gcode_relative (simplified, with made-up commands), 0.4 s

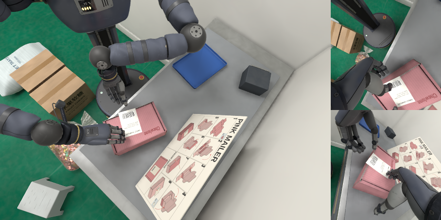R 524 -157 958, 11 5 -99, 19 98 7, 96, tips 15 -12 123, 21 106 124, 4 101 126, -13 107 122, -28 103 103. L 414 -42 968, 74 -2 -67, 67 -2 74, 30, tips 15 -25 124, 21 -70 125, 4 -69 125, -12 -70 121, -27 -72 109. Camera 716 -46 1617, -28 21 -94, 44 90 7

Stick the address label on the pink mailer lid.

T1 G91 G1 X-7.9 Y-26.3 Z-20.6 A9.8 B-0.4 C2.4 S96.0
T2 G91 G1 X32.9 Y-19.2 Z-24.2 A0.1 B6.6 C0.8 S29.7
